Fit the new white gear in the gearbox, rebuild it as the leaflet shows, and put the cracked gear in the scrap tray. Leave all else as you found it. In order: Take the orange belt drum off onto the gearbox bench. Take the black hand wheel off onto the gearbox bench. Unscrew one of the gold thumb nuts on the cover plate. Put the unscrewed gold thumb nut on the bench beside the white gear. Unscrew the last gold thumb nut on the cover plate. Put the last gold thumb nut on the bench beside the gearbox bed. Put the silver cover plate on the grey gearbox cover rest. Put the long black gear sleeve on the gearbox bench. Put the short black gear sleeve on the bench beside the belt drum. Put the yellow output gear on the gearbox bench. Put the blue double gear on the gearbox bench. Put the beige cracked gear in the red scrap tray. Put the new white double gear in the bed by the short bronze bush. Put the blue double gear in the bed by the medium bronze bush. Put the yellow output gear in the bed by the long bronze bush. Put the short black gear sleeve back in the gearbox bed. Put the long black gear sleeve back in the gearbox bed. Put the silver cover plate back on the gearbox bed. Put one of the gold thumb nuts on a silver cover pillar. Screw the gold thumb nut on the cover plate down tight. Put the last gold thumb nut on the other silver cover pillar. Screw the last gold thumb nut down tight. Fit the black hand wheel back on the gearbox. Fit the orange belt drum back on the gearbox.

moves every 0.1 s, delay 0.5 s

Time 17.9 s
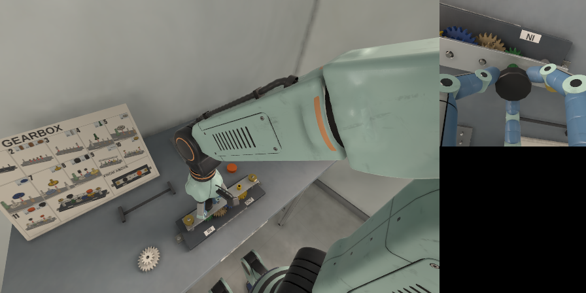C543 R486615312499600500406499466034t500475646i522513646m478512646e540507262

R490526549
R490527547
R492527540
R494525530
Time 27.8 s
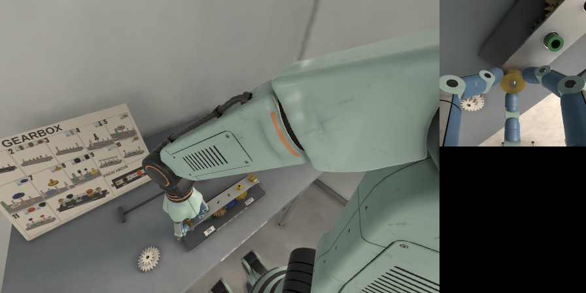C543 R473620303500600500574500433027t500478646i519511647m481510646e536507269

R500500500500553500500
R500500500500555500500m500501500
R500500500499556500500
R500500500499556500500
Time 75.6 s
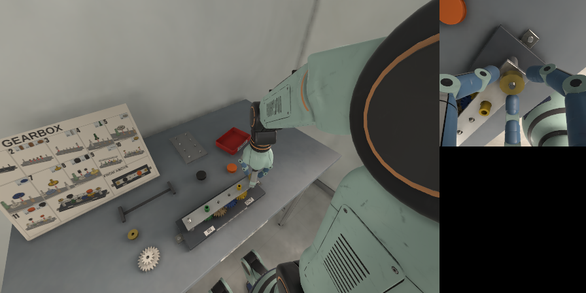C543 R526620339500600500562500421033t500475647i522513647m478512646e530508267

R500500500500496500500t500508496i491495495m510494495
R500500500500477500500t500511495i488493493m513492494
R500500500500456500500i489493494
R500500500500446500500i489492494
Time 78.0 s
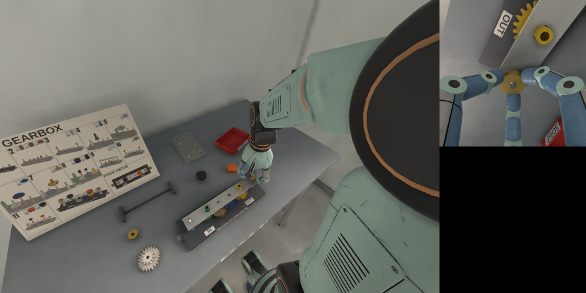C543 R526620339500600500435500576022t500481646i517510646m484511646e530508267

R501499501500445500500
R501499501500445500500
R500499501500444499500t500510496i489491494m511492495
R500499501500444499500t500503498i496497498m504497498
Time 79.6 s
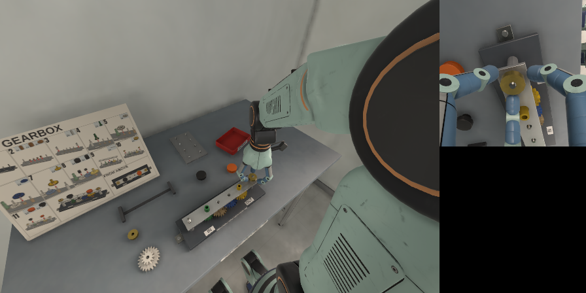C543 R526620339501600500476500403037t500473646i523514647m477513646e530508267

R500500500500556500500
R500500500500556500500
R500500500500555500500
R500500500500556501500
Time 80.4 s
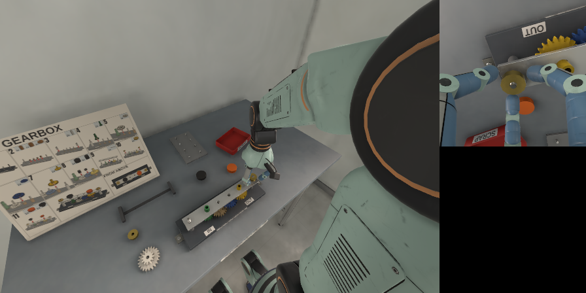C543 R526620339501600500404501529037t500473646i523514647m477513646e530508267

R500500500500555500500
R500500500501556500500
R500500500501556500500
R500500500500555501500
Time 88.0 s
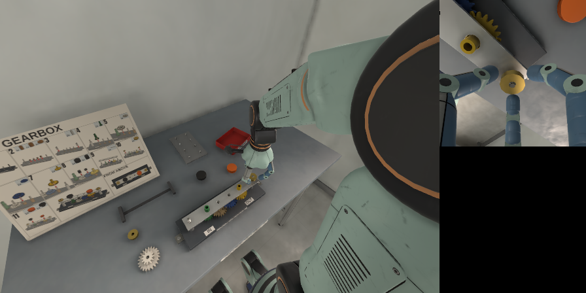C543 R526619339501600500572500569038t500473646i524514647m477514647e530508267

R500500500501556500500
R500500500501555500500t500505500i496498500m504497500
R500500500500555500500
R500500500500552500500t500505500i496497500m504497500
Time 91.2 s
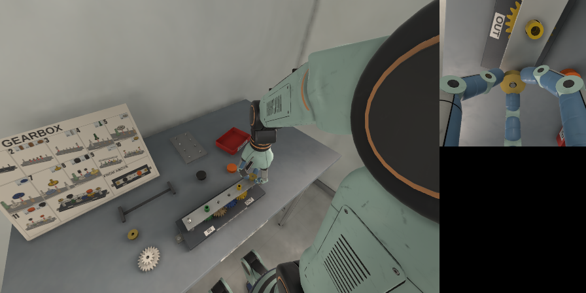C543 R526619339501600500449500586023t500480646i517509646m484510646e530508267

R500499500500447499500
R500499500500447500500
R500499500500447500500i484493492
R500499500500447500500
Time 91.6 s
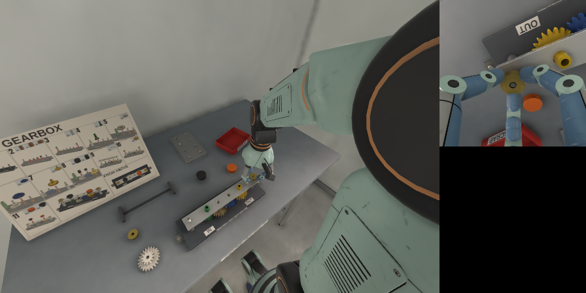C543 R526619339500600500403500524022t500480646i518507646m484511646e530507267

R500499500500451499500
R500500500500470499500
R500500500500489500500
Rt500511495i486495494m513490493
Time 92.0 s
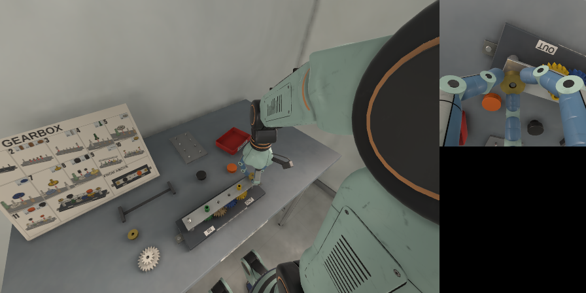C543 R526619339500600500415500447022t500480646i517508646m483510646e530507267

R500500500500500500500t500509496i489496495m510492494
R500498500
R500491500
R501484500500503500500t500510496i489494495m512492494
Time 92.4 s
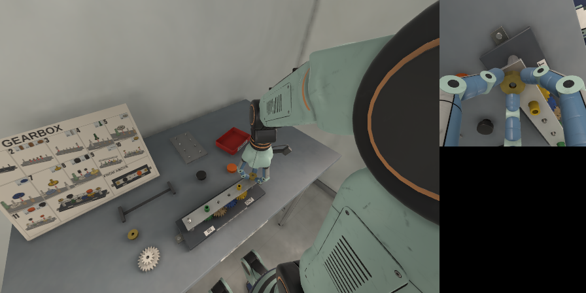C543 R526619339501600500457500410022t500480646i517509646m483510646e530507266

R503483502500517500500
R505486505500533500500
R508493509500542500500t500511495i488493494m514492493
R510500512500544500500t500512495i487492493m516491492
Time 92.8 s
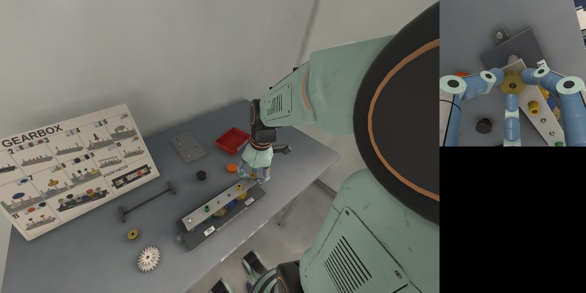C543 R526618339501600500458500409023t500480646i516510646m482509646e530507266

R511506512500543500500t500513494i485491492m517490491
R512509513500544500500
R513512513500544500500
R513514514501544500500
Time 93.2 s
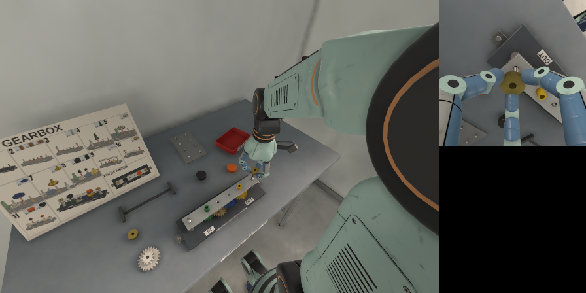C543 R527611340501600500430501428023t500480646i516510646m482509646e530507263

R513514514501545500500
R513515514500545500500
R513517513500544500500
R513518513501544500500
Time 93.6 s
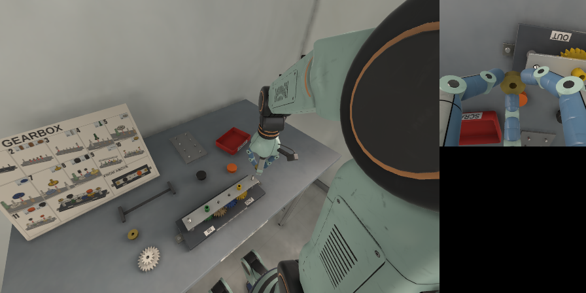C543 R533614346501600500401500486023t500480646i516510646m482509646e529508269

R513519513501545500500
R512519512501545500500
R511520511500544500500
R509520510500542500500
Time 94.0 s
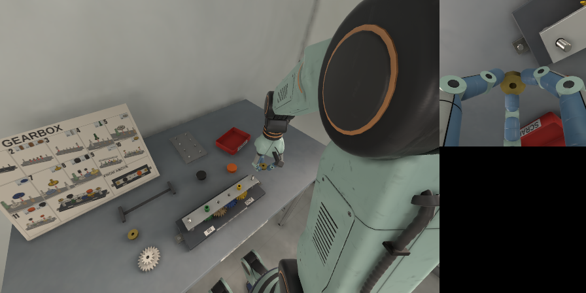C543 R538621352500600499414501551023t500480646i516510646m482509646e529509279

R506518507501532500500
R503514502501520500500
R501508499500510500500
R500503500
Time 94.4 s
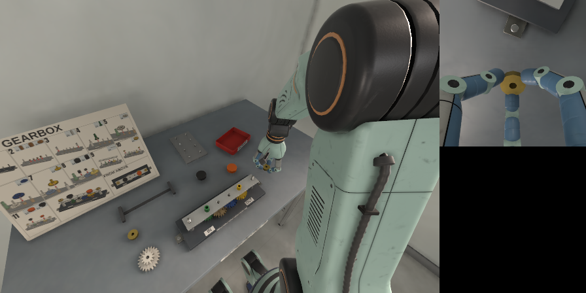C543 R544629357500600500465500593023t500480646i516510646m482509646e531512289

Ri486490492m517491491
hold
hold
Rt500507497i492496496m508495496
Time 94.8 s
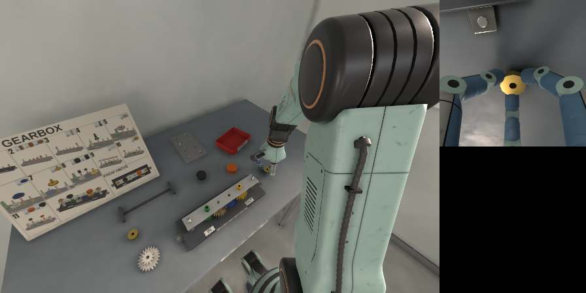C543 R546637359500600500506500600023t500480646i516510646m482509646e532515296

Rt500499500i499501500m499499500
Rt500498500i501502500m497500500
Rt500496500i503502500m496501500
Rt500493500i506504500m494503500
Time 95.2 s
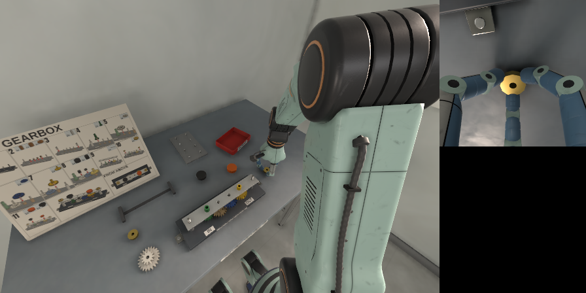C543 R546637359500600500507500600022t500480646i517508646m483510646e532515297

Ri506504500m495503500
hold
hold
hold
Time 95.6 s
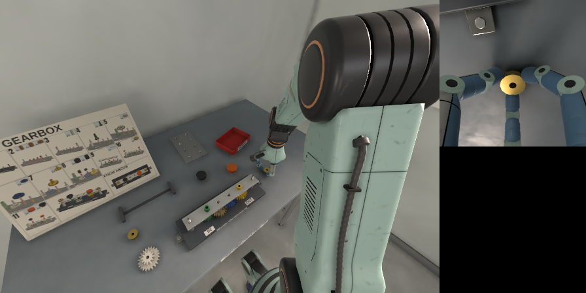C543 R546637359500600500506500600027t500478646i518510646m481511647e532515297

hold
R500495500
R500486500
R498475498500498500500t500488500i510506500m490507500
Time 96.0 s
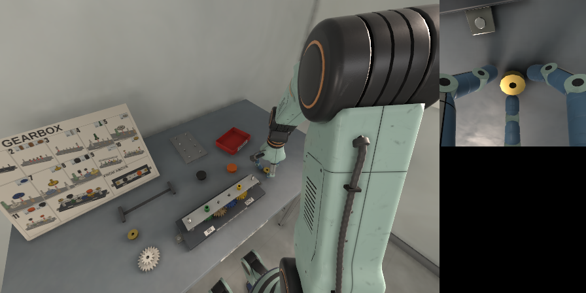C543 R546637359500600500506500600040t500472646i525514646m475514646e532515297

R494467495500495500500t500485500i512507500m488508500
R487464490500492500500
R478466483500490500500t500495500
R470473476500488500500m498501500
R465480472499487500500i501501500
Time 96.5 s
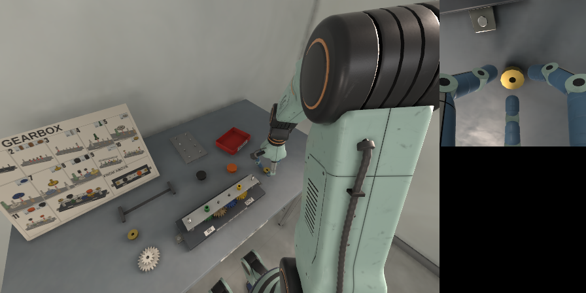C543 R546633359500600500506500600041t500471647i525514646m475514646e532514295

R463488470499487500500
R462493469499487500500
R462497469499486501500
R461500469499486501500
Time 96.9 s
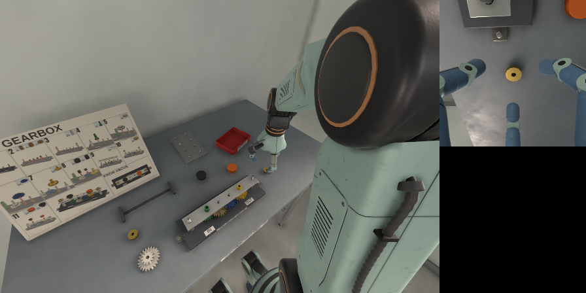C543 R539618354501600501493499600068t500457647i536521646m464521647e530510282

R462504469499487501500
R463507469499487501500
R467509473499487501500
R473511478499488501500
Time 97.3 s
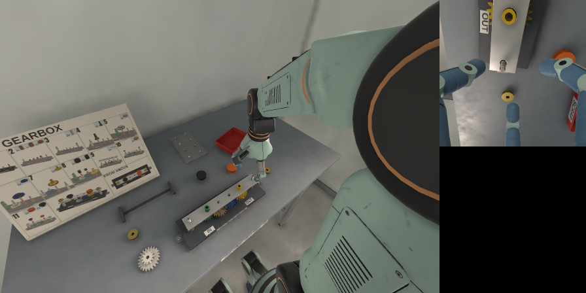C543 R523613341501600501474500596069t500457647i537521646m463521647e530507267

R480512484499491501500
R488511491499493501500
R494508496500495501500
hold
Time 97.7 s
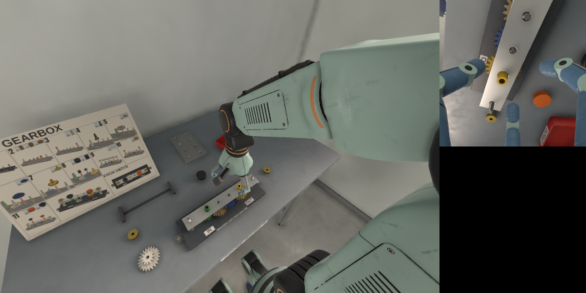C543 R506614328501600501455500589069t500457647i537521646m463521647e534507260

hold
hold
R500505499499500500500
R500510499
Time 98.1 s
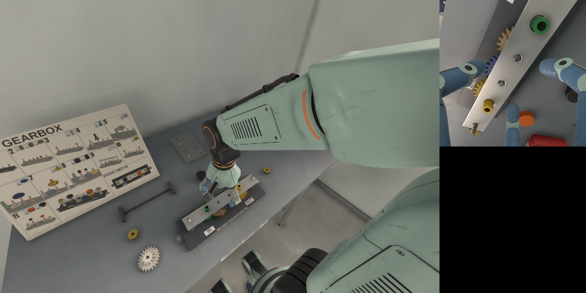C543 R499619322501600500443500582069t500457647i537521646m463521647e536507261

R500511500
R500508500
R500505500
hold
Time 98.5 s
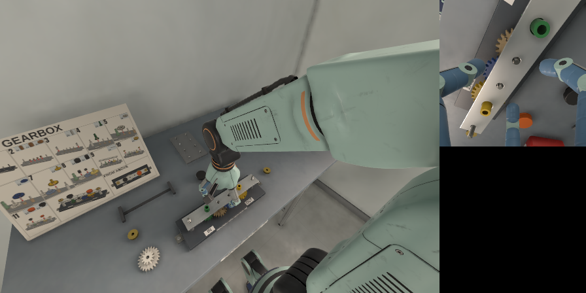C543 R499620322500600500443500582069t500457647i537521646m463521647e536507262

hold
Rt500505500i496498500m504497500
hold
Rt500505500i496497500m504497500
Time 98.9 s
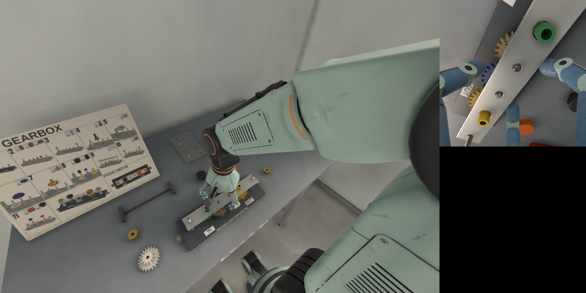C543 R499624322500600500443501582069t500457647i537521646m463521647e534507264

R500500501t500505500i496497500m504497500
Rt500505500i496497500m501500500
R500500500t500505500i496498500m499501500
Rt500500499i496497500
Rt500499500i496497500m499500500
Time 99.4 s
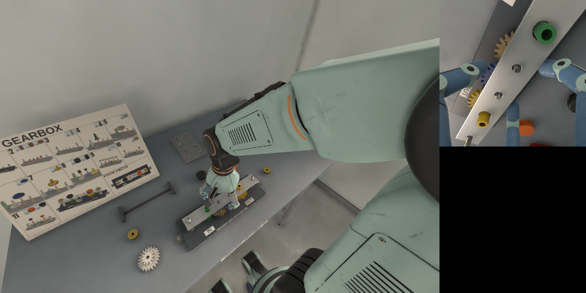C543 R499624322500600500443500582063t500460647i535520646m466520647e534507264

Ri496496500
Ri495496500
hold
Ri495496499
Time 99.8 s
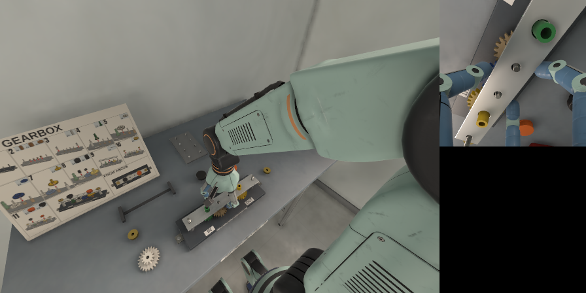C543 R499624322500600500443501582056t500465647i531519647m467519647e534507265

Ri494495499
hold
Rt500504499i496496498m503498499
Rt500507498i493493496m508495498
Rt500510497i489491495m512493497
Rt500510497
Rt500511497i491490496m506495498
Ri494490497m502495499
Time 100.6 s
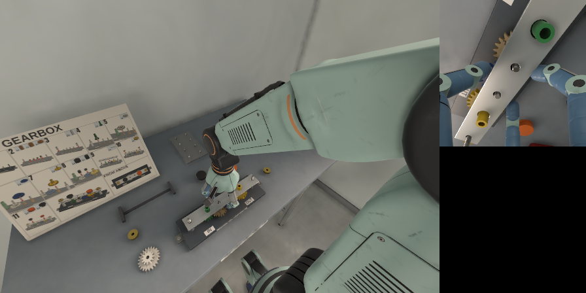C543 R498624322500600500443500582054t500463647i525517648m467519647e534507265

R500499500m502494499
Rt500510498i495489497
R500500500
hold
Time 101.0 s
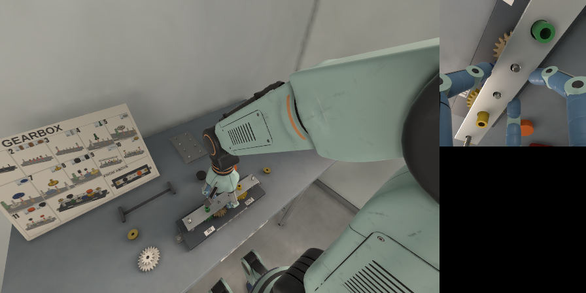C543 R498624322500600500443500582044t500465646i520517646m475517645e534507265

Ri496489497m501493499
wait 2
R500495500t500511497i497488497
R500489500
R500486500
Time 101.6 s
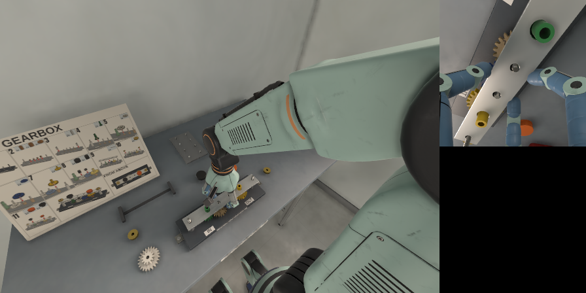C543 R498624323500600500443500582044t500465647i520516646m475516645e534507265

R500485500
R500484500i498488497m500494499
R499485500
R491488500
R481491501
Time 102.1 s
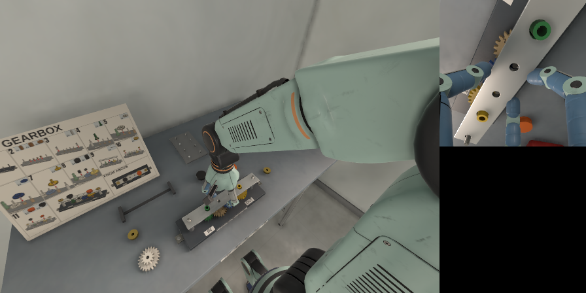C543 R498621323500600500443501582044t500464647i520515646m474516645e535507264

R467498504
R455503505i497490497m499494499
R449508505
R447510505
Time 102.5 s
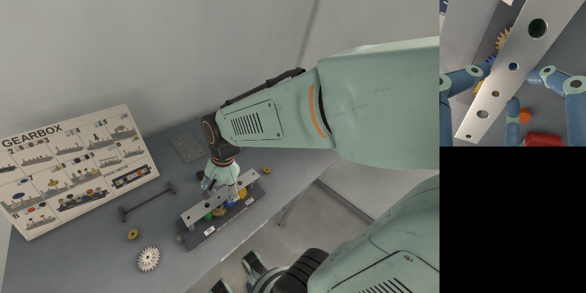C543 R498615323500600500443500582044t500464647i520514646m474515645e537507260

R446512505499501501500
R445514505
R446515505
R447516505i493493497m506497498
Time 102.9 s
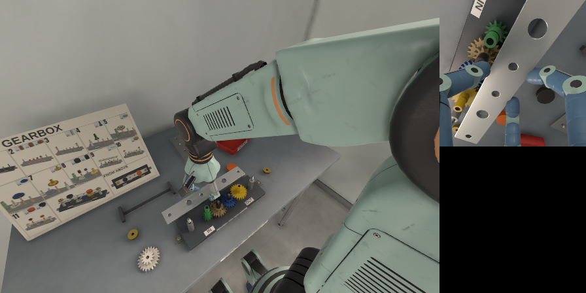C543 R482615325501600500443501582044t500463647i520514646m474515645e533507268

R448518505
R450519505500501501500
R458519504
R467518503
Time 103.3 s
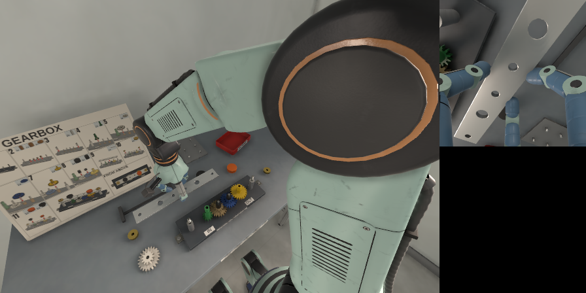C543 R459620327501600499443502582044t500463647i520514645m474515645e519512281

R481516502m502495499
R491512502
R498506501
hold
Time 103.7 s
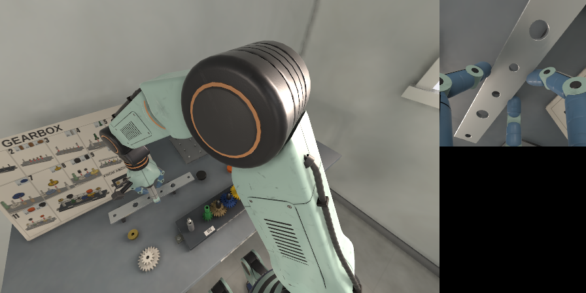C543 R437628330501600499444502583042t500464647i519515645m477516645e503520290

Ri495490497
hold
R500500500
R499500501500500499500
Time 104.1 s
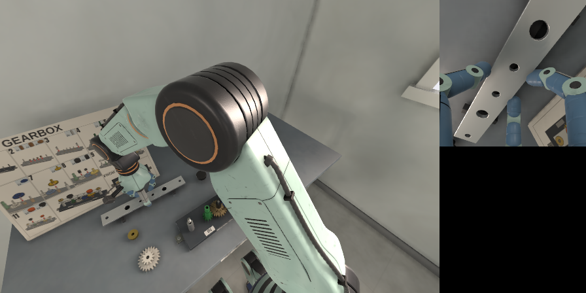C543 R430634331501600499444501583042t500464647i518515645m477515645e494526294

R499501501500500497500
R499502501
R499504500
R500504500
R501504500
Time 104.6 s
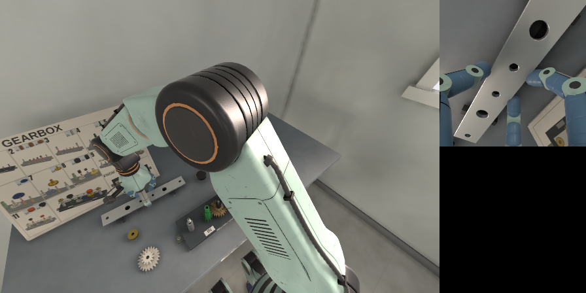C543 R430634331501600499444501583042t500464647i518515645m477515645e494526294

R501504500i496490497m501495499
R500499500
hold
hold
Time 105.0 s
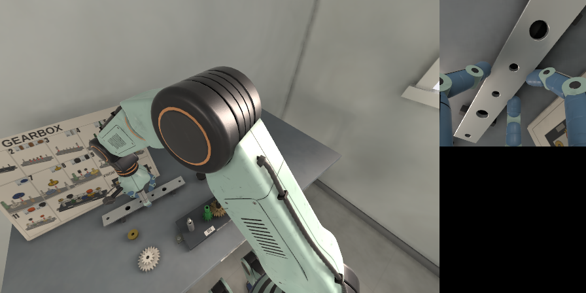C543 R430636331503600499444503583042t500464647i518515645m477515645e493528295

hold
hold
hold
R500500500t500509498i496494498m500496500
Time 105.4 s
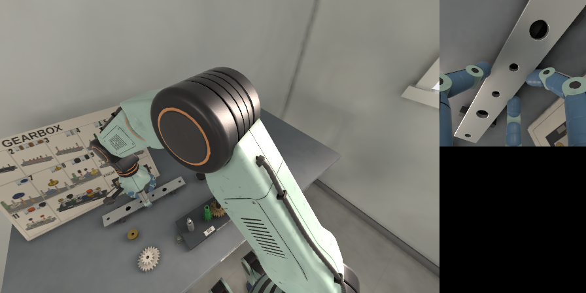C543 R430636331503600499444503583042t500464647i518515645m477515645e492528295

Rt500503500i499497500m500499500
Rt500499500i501500500m499500500
Rt500497500i503501500m497501500
Rt500495500i505502500m495502500
Rt500489499i519508500m487506501
Rt500494499i518507500
Rt500499499i513504500
Rt500502500
Ri501499501
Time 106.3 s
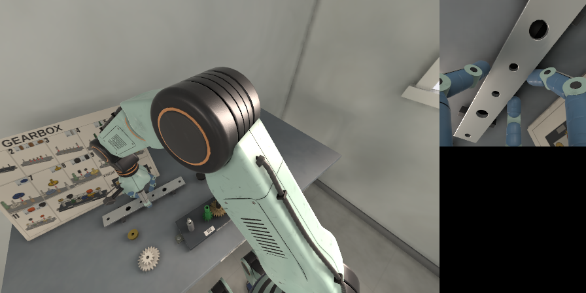C543 R430636331503600499444503583045t500462647i519516646m475516645e492528295

hold
hold
Rm499500501
hold
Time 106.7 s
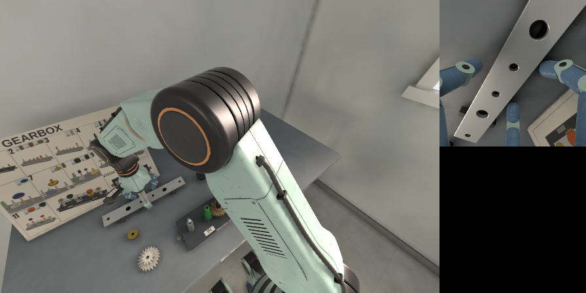C543 R430636331503600499444503583071t500454646i537523646m464522646e492528295

R500499500
R500494500
R500490500
R500490499
R500491499
R500494500
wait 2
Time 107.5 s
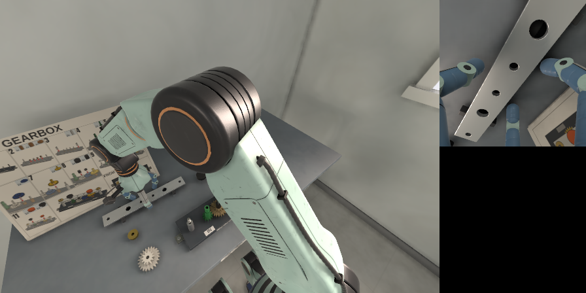C543 R430635331503600499444503583072t500456647i538522647m462522647e493528294

hold
Rt500498500i502501500m498501500
Rt500489503i510506502m491505502
Rt500476503i522512502m479512502
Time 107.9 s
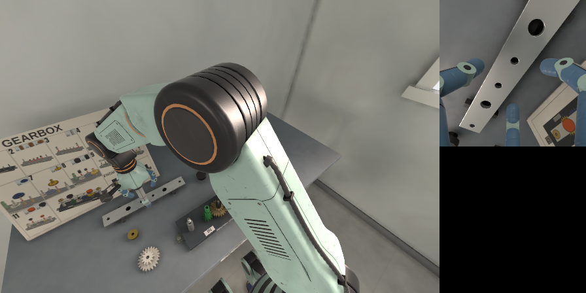C543 R430631331503600499444502583072t500456647i538522647m462522647e494526294

Rt500472501i528516500m472516500
Rt500477498i523513498m477513498
Rt500485497m487507497
Ri505503498
Rt500497499
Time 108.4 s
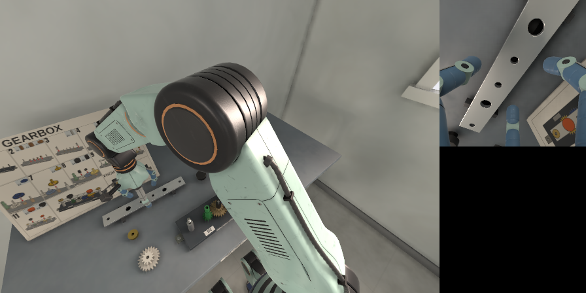C543 R430631331503600499444503583086t500448649i544526648m456526648e494526294

hold
R502498500500498500500t500513500i490494500m510494500
R506495499499494500500t500513500
R512491498499491500500t500510499i490494499m509495499
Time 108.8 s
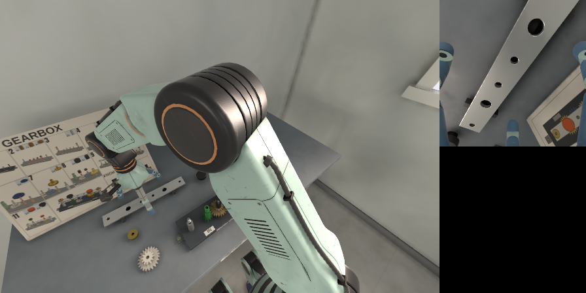C543 R430631331503600499444503583142t500419647i570541647m430540647e494526294

R519488497500488500500t500506499i491495499m509495499
R525485495500486501500t500505500i490494500m510494500
R528485494500486501500t500505500i489494500m511494500
R530485495500486500500t500506500i489494500m511494500
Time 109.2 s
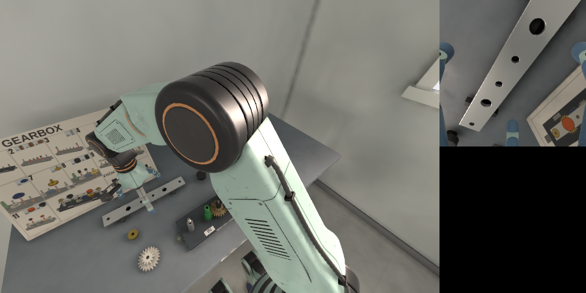C543 R430631331503600499442503582132t500426648i565537647m435537647e494526293

R532486495500486499500t500508500i490494500m511494500
R533486494499486500500t500508500i489494498m511494499
R535486493499486500500t500509500i490494495m510494495
R535487494500486500500t500509500i490494491m510494491
